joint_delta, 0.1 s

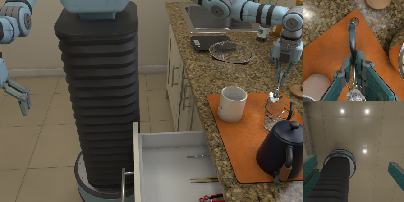R joints 70 0 45 0 -115 0, 553 -212 358, 0 0 -100, 0 -100 0, 120. L joints 55 56 27 22 -92 -83, 333 666 283, -5 12 -99, 58 81 6, 9. Torso joints 487. Camera 1135 143 829, -79 6 -61, 7 100 1

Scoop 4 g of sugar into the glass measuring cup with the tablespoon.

R500500501500499500500 L525494467459515539491
